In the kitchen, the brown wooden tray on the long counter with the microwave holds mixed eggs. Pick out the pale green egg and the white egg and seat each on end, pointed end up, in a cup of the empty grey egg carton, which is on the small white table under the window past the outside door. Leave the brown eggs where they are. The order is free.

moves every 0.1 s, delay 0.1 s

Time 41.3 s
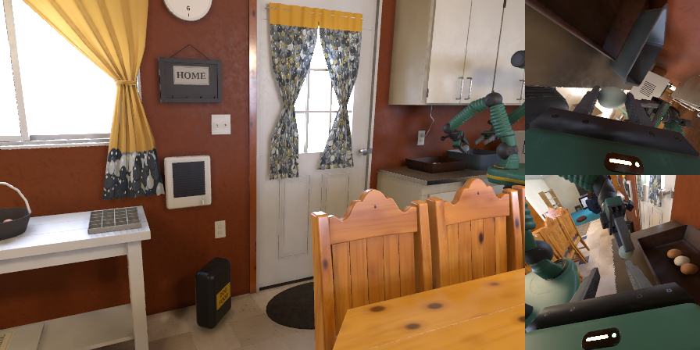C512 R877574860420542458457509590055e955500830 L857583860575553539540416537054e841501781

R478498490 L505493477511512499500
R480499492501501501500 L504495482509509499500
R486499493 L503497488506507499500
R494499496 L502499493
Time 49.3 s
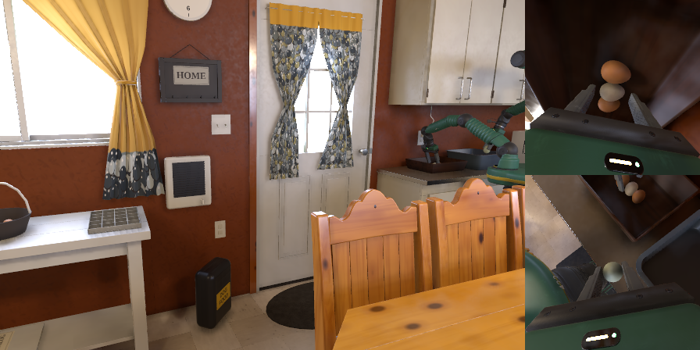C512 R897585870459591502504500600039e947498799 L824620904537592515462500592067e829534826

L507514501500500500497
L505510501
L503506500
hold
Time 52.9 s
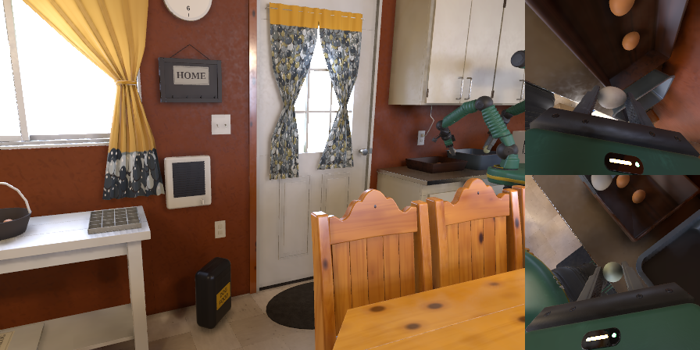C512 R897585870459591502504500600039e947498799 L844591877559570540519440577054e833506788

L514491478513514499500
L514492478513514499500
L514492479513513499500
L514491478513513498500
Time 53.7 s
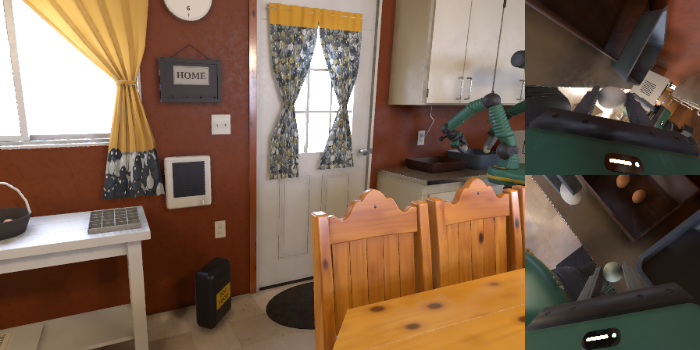C512 R897585870459591502504500600039e947498799 L855583859576553538540416536054e838502779

L513493479512512499500
L510494484509509499500
L507497490505506500500
L503499495502503500500
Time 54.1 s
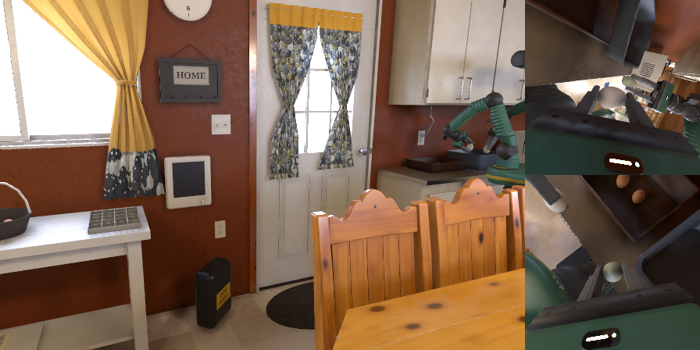C512 R897585870459591502504500600039e947498799 L859580852581547535543412519054e839502777

hold
hold
hold
hold
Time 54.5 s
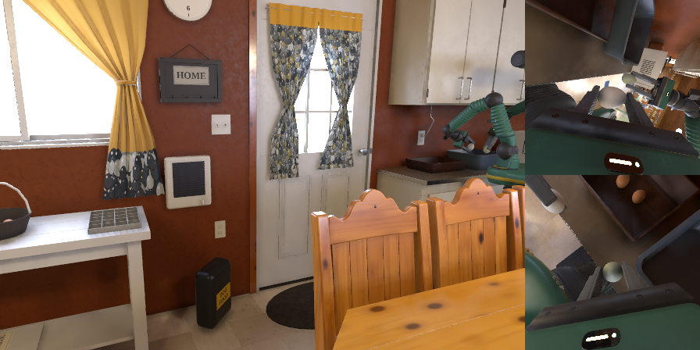C512 R897585870459591502504500600039e947498799 L859580852581547534543412518054e839502777

B500501500
B500505500
B500509500
B500512500
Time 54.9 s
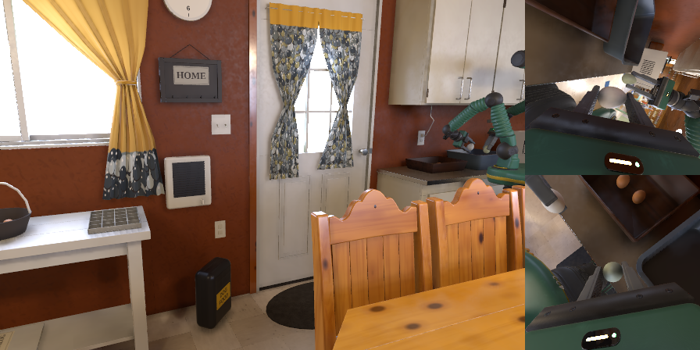C512 R895585870459591502504500600039e945498798 L858580851581547534543412519054e837502777

L498501498 B500516500
B499519500
B499522500
B500526500
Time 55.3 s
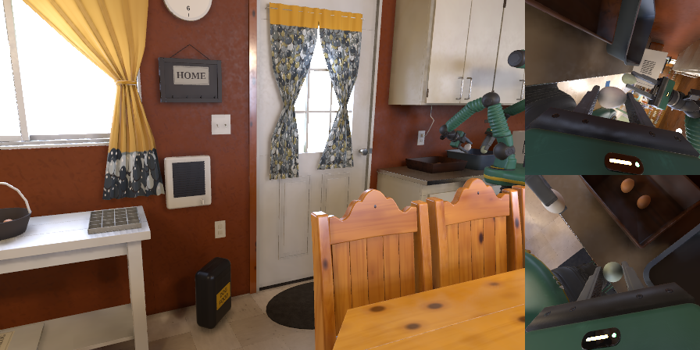C512 R888585866459591502504500600039e938498795 L850580848581547534543412519054e830502773

B500530500
B499532500
B499535500
B499539500
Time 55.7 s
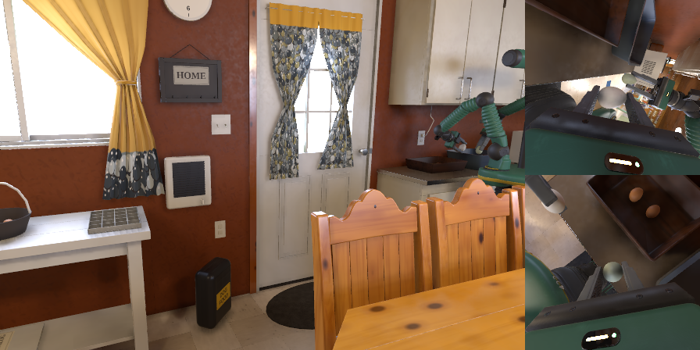C512 R874585860459591502504500600039e925498789 L837580842581547534543412519054e817502768

B499542500
B499545500
B499547501
B499550501
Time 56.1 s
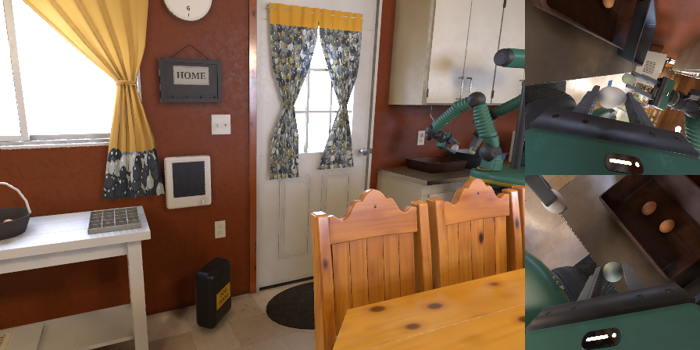C512 R856585852459591502504500600039e907498781 L819580834581547534543412519054e798502759

B499553500
B499555500
B499557500
B499560500
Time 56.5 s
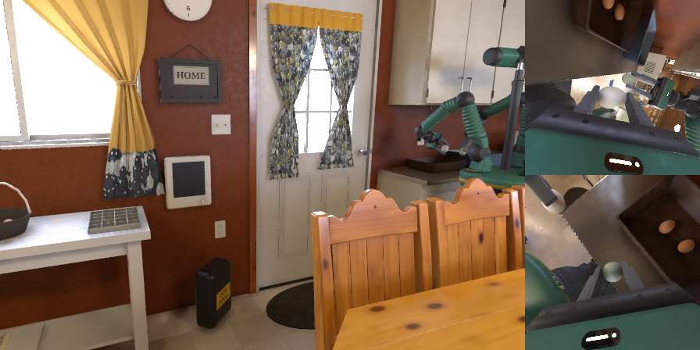C512 R834585842459591502504500600039e884498771 L796580824581547534543412519054e776502749

B498562500
B498563500
B499566500
B499567500
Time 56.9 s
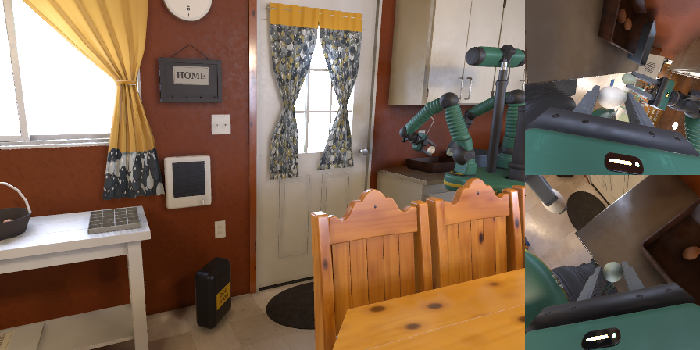C512 R805585829460592502504499600039e858498760 L767580811582546535542411518054e751501738

B498567500
B498568500
B499571501
B499573501
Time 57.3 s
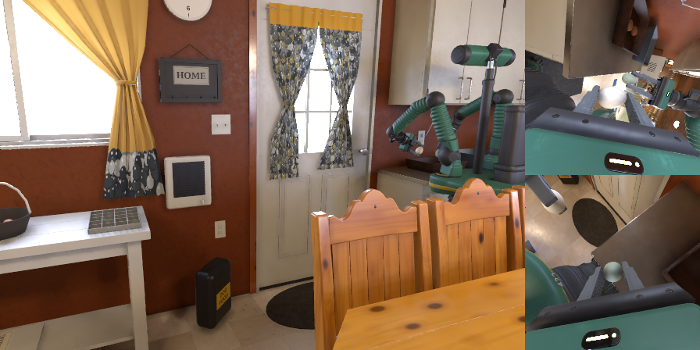C512 R779585818459591502504500600039e830498747 L742580799581547534543412519054e724501725

B499573500
B498573500
B498574500
B499574500
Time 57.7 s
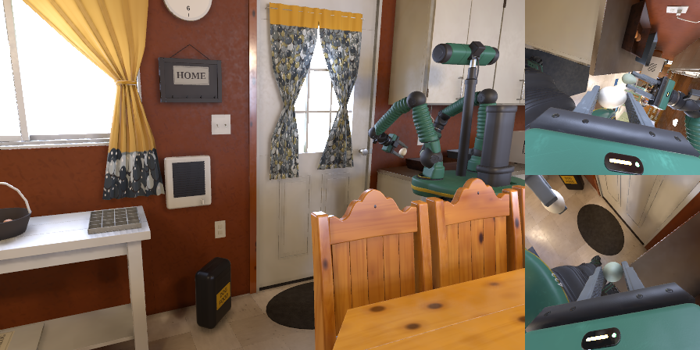C512 R748585804459591502504500600039e800498734 L711580786581547534543412519054e694501712

B499574500
B498574500
B498574500
B498573501
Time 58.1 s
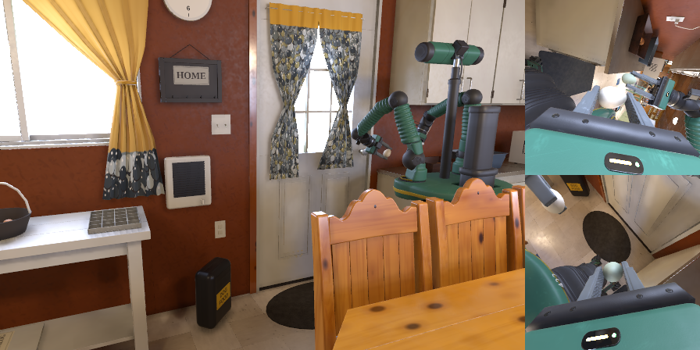C512 R723586794459591501504500600039e777498723 L686581775581547534544412519054e670501701

B499573501
B499573500
B498572500
B498571500
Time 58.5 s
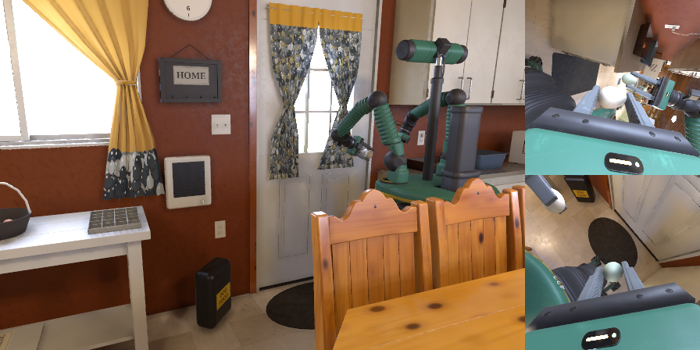C512 R688586778459591501504500600039e739498706 L650581759581547535543412519054e631501684

B499569500
B499568500
B499566500
B499565500
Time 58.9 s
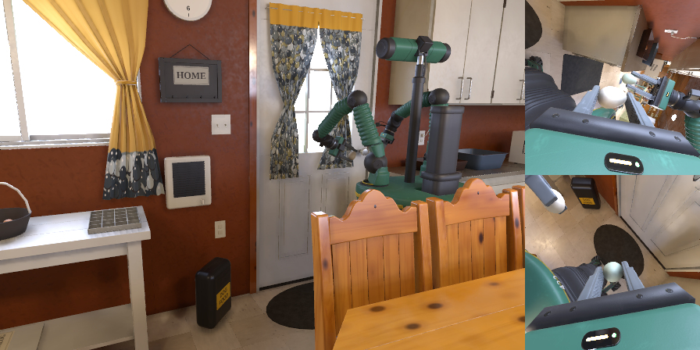C512 R660586765459591501504500600039e711498694 L623581746581547535543412519054e604501672

B498563501
B498561501
B499559500
B499557500
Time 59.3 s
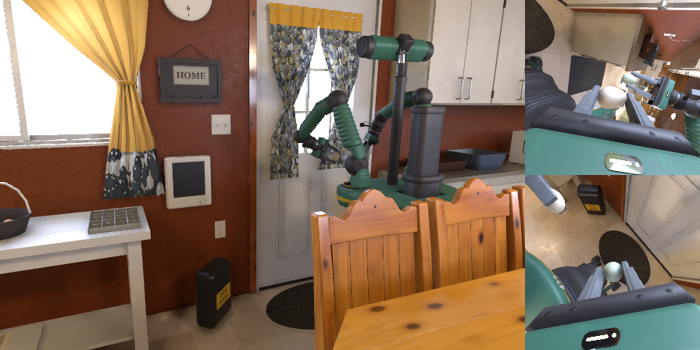C512 R635586753459591502504500600039e686498682 L597581735581547535543412519054e578501660

B499555500
B499552500
B499549500
B499547500
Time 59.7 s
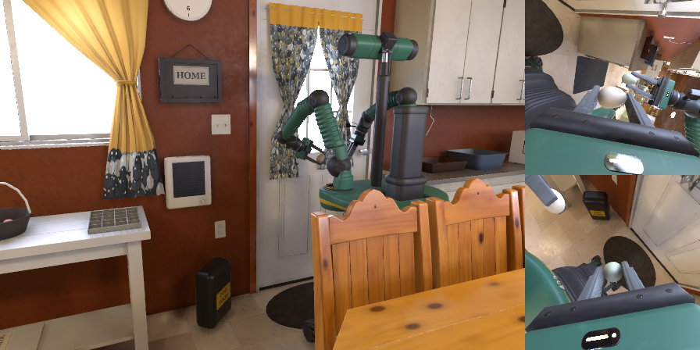C512 R613586744459591502504500600039e664498673 L576581725581547535543412519054e557501651

B499544500
B499541500
B499538500
B499535500
